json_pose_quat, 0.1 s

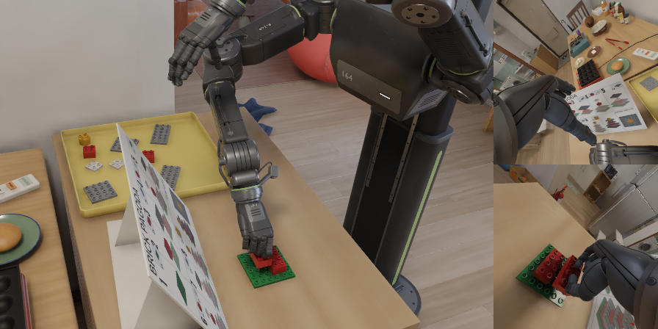R 507 98 52, 0 0 -100, 25 97 0, 7, tips 14 25 90, 15 52 92, 5 37 57, -8 34 52, -18 34 47. L 565 -62 413, 0 0 -100, -100 0 0, 81, tips 13 10 103, 18 -89 104, 3 -90 105, -11 -90 102, -24 -88 86. Base. Camera 1047 653 828, -53 -61 -58, -79 61 8
{"right": {"position": [0.507, 0.098, 0.052], "rotation": [0.002, -0.125, -0.992, 0.001], "gripper": 0.007, "thumb": [0.014, 0.025, 0.090], "index": [0.015, 0.052, 0.092], "middle": [0.005, 0.037, 0.057], "ring": [-0.008, 0.034, 0.052], "little": [-0.018, 0.034, 0.047]}, "left": {"position": [0.565, -0.062, 0.413], "rotation": [0.000, 0.708, -0.707, -0.001], "gripper": 0.081, "thumb": [0.013, 0.010, 0.103], "index": [0.018, -0.089, 0.104], "middle": [0.003, -0.090, 0.105], "ring": [-0.011, -0.090, 0.102], "little": [-0.024, -0.088, 0.086]}, "base": [0.000, 0.000, 0.000]}

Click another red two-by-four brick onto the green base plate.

{"right": {"position": [0.509, 0.102, 0.040], "rotation": [0.000, -0.128, -0.992, -0.003], "gripper": 0.000, "thumb": [0.014, 0.027, 0.089], "index": [0.015, 0.049, 0.090], "ring": [-0.008, 0.034, 0.051], "little": [-0.017, 0.034, 0.047]}, "left": {"rotation": [0.001, 0.707, -0.707, -0.001]}}
